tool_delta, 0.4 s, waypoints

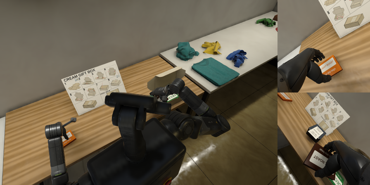R 94 789 670, -2 100 1, -80 -2 60, 85, tips 15 -3 124, 21 96 126, 4 97 125, -12 97 122, -28 92 108. L -507 846 476, -1 100 1, 65 1 -76, 65, tips 15 -7 125, 21 -87 126, 4 -87 126, -12 -86 122, -28 -89 109. Base. Camera 943, -3 72 69, 100 4 0

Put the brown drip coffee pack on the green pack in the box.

R344442525500498543485t500512501i500494501m500496500r500498500l500501499 L481477506501500497531t500520499i500482499m500480500r500479500l500486494 B500500500
